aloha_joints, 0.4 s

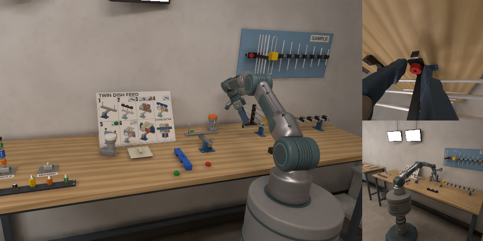R joints 33 58 50 -29 85 118, 543 -477 99, -43 -31 -85, 57 -82 1, 36. Torso joints 164. Base. Camera -313 943 631, 67 -67 -33, -69 -72 5
[0.576, 1.011, 0.876, -0.512, 1.484, 2.062, 0.40, 0.164, 0.000, 0.000, 0.000]

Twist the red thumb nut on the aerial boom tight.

[0.551, 0.867, 1.161, -0.604, 1.205, 1.863, 0.40, 0.164, 0.000, 0.000, 0.000]
